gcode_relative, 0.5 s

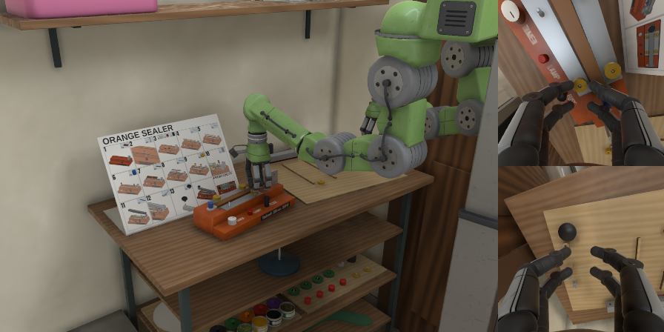R 422 -359 134, 0 0 -100, 43 90 0, 28, tips 18 -22 146, 18 22 146, -18 22 147, -18 -22 147. L 539 162 91, -1 -1 -100, 88 -48 0, 21, tips 18 19 147, 18 -18 146, -18 -18 146, -18 18 146. Base. Camera -373 1157 716, 64 -67 -38, -73 -69 -1

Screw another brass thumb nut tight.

T1 G91 G1 X-0.4 Y-0.2 Z0.1
T2 G91 G1 X13.6 Y0.4 Z1.7 A-5.6 B2.3 C57.5 S26.7
